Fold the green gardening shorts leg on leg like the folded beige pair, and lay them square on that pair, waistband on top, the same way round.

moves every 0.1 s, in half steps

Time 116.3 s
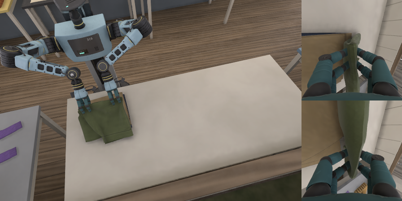C557 R392719376516578439523437425003t518492628i519510630m481512631r481493629e313648418 L435719389522578441523437426003t519511629i519492628m481493628r481512629e478650467

R490514532494500497500e502494504 L490514532496500499500
R489516533494502497500e500496503 L492518533494500497500
R488520535494502497500e501498501 L490520534494500497500
R488522537494500497500 L488524537494500497500
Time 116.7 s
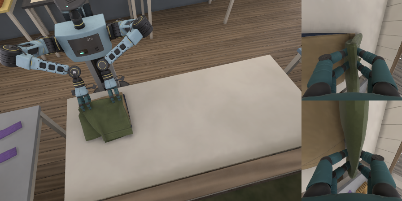C557 R391722381516576437521435428003t518492628i519510630m481512631r481493629e313648419 L433722394523576439522435428003t519511629i519492628m481493628r481512629e479650468

R489526539493500499500 L486526539493500496500
R488528540491500498500 L488530540493500496500
R488532540491500498500 L489532539493500496500
R488534540491500498500 L489534539491500498500
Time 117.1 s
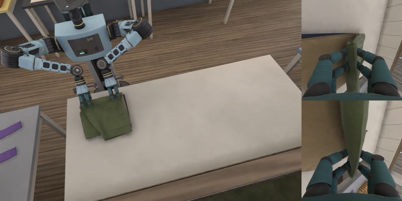C557 R389728388517572433521431431003t518492628i519511631m481512631r481493629e314649418 L431728401524572435521431431003t519511629i519492628m481493628r481512629e479652467

R488534537491500498500 L488534537491500498500
R488534535493500496500 L488534537493500496500
R488534535494500497500e521514489 L489534536493500496500e486512479
R489534533494500497500e525514490 L490534532494500497500e485514478
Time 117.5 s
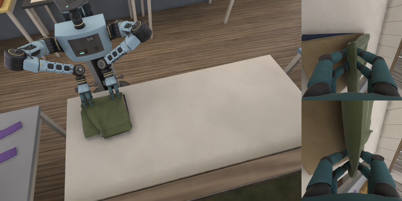C557 R387734394518569430520427434003t518492628i519511631m481512631r481493629e316652416 L430734407525569432520427434003t519511629i519492628m481493628r481512630e477655463

R490532532494500497500 L492532530494500497500e485514478
R493530529494500497500 L493530529494500497500
R493526526496500499500 L493528526
R493522523496500499500 L493524523496500499500
